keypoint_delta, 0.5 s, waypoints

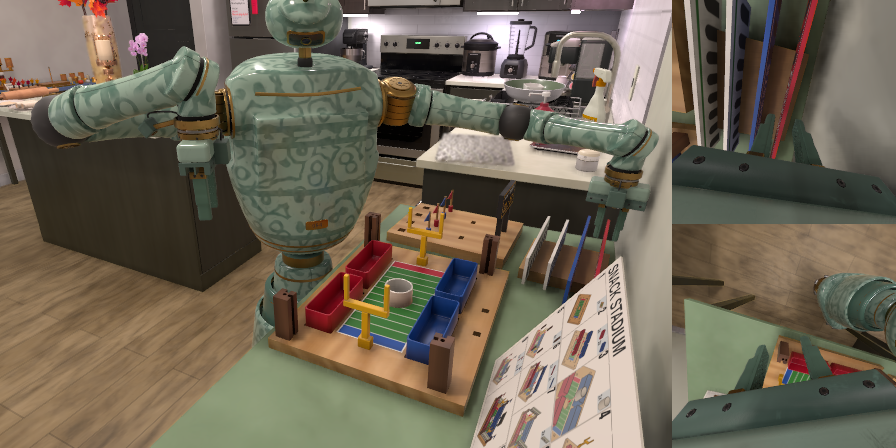R -218 294 725, 1 100 0, -6 0 100, 46. L 606 448 934, -1 100 0, 85 1 -53, 26. Base. Camera 566, 0 41 91, 100 0 0

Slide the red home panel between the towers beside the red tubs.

R500500500 L503530500502501500502501500 B500500500
